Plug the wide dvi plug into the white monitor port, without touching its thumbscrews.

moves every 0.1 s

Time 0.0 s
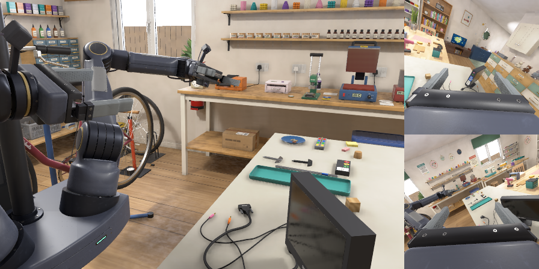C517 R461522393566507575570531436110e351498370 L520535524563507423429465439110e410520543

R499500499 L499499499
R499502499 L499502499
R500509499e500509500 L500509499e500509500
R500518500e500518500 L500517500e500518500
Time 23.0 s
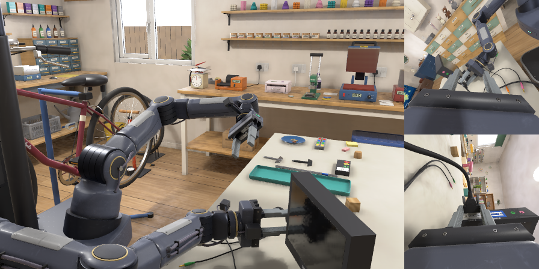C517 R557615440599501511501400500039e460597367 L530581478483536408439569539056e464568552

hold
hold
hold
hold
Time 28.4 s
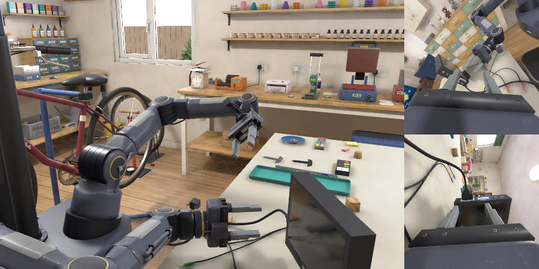C517 R536611434599500510500400500062e456594355 L529581478483536408439569539056e464568552

done
